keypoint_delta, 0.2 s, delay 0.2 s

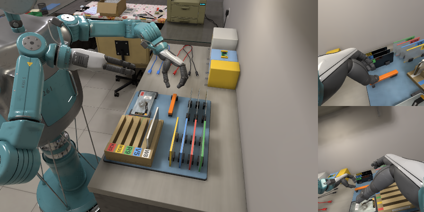R -128 330 586, 55 52 66, 79 -7 -60, 96, tips 15 -12 123, 21 106 124, 4 106 125. L 56 492 704, -4 87 -50, -98 6 18, 27, tips 15 -26 124, 21 -67 125, 4 -68 125. Base. Camera 586, 0 65 76, 100 0 0

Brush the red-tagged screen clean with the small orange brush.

R500500500 L499520488495500501504500499t500500500i500499500m500500500 B500500500
